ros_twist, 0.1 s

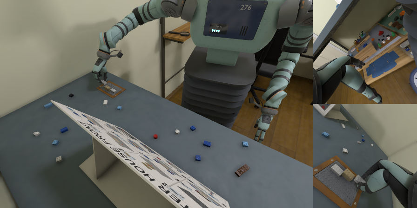R 289 -537 845, 1 0 -100, 96 -29 1, 5, tips 13 26 104, 13 49 106, 5 38 53. L 174 250 641, 0 0 -100, -100 0 0, 81, tips 13 10 103, 18 -89 104, 3 -90 105. Base. Camera 777 -2 1286, -66 -31 -68, -40 92 -4

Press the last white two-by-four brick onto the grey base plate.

right_twist: {linear: {x: 0.003, y: 0.000, z: -0.069}, angular: {x: 0.00, y: 0.00, z: 0.00}}
right_gripper: {position: 0.000}
right_thumb: {thumb_x: 0.000, thumb_y: 0.000, thumb_z: 0.000}
right_index: {index_x: 0.000, index_y: 0.000, index_z: 0.000}
right_middle: {middle_x: 0.000, middle_y: 0.000, middle_z: 0.000}
left_twist: {linear: {x: 0.000, y: 0.000, z: 0.000}, angular: {x: 0.00, y: 0.00, z: 0.00}}
left_gripper: {position: 0.081}
left_thumb: {thumb_x: 0.000, thumb_y: 0.000, thumb_z: 0.000}
left_index: {index_x: 0.000, index_y: 0.000, index_z: 0.000}
left_middle: {middle_x: 0.000, middle_y: 0.000, middle_z: 0.000}
cmd_vel: {linear: {x: 0.000, y: 0.000}, angular: {z: 0.00}}
